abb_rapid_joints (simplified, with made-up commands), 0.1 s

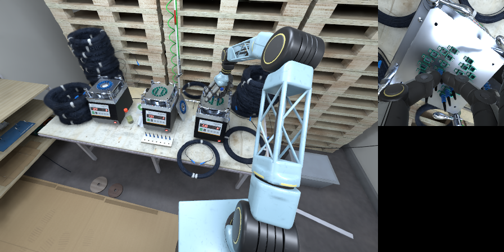R joints 17 47 21 76 -13 61 -99, 853 -41 320, -2 8 -100, -23 97 8, 0, tips 0 -12 175, 30 107 171, 0 10 177, -30 95 177. Torso joints 585. Base. Head -2 50. Camera 17 200 988, 65 -2 -76, -4 -100 0
MoveAbsJ [17.1,47.0,21.5,76.3,-12.9,60.6,-99.0], v10, fine, tool0;
g_MoveTo 0.0;
Set_thumb [0.0,-11.8,175.2];
Set_index [30.3,107.4,170.7];
Set_middle [0.0,10.1,177.1];
Set_ring [-30.3,94.6,176.5];
Set_torso [585.4];
Set_base [0.0,0.0,0.0];
Set_head [-2.1,49.6];

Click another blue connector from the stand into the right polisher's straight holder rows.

Set_thumb [0.0,-13.2,175.4];
Set_index [30.3,107.7,170.6];
Set_middle [0.0,11.3,177.5];
Set_ring [-30.3,95.4,175.9];
Set_base [0.1,0.0,0.0];
